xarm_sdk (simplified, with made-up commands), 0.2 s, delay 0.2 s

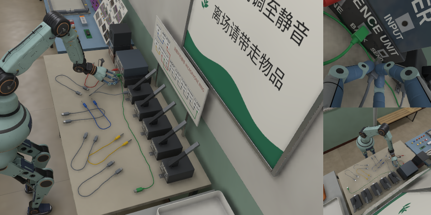R 585 185 47, 84 -11 -52, 13 -90 41, 6, tips 0 -14 146, 4 2 143, -10 11 146. Base. Camera 128 -1348 1358, 34 64 -69, 93 -36 13
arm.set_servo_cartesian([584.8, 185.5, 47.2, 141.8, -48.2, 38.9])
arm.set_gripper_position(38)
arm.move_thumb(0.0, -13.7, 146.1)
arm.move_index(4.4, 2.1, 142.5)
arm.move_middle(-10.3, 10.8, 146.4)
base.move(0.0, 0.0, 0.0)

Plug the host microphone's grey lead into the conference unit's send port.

arm.set_servo_cartesian([598.3, 185.6, 48.7, 138.5, -50.9, 41.4])
arm.set_gripper_position(0)
arm.move_thumb(0.0, -3.2, 140.8)
arm.move_index(0.2, 0.2, 140.4)
arm.move_middle(0.9, -2.1, 138.3)
